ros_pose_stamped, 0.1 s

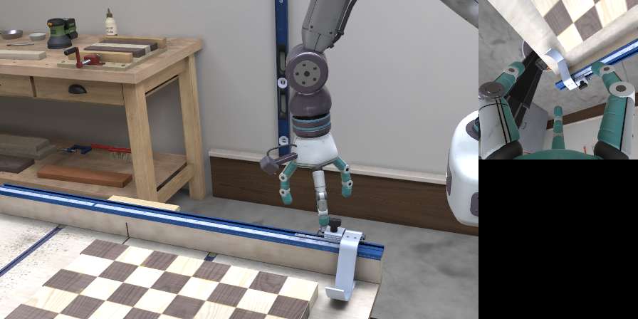R 344 91 209, -8 -3 -100, 39 -92 -1, 100, tips 0 -57 123, 48 28 123, -49 29 123. Camera 114 928 675, 37 -84 -41, -92 -38 -5
pose: {position: {x: 0.3441, y: 0.0907, z: 0.2090}, orientation: {x: 0.979, y: 0.199, z: -0.041, w: 0.005}}
gripper: {position: 0.0998}
thumb: {thumb_x: 0.0000, thumb_y: -0.0567, thumb_z: 0.1232}
index: {index_x: 0.0485, index_y: 0.0280, index_z: 0.1234}
middle: {middle_x: -0.0495, middle_y: 0.0286, middle_z: 0.1231}

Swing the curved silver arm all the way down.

finished: true
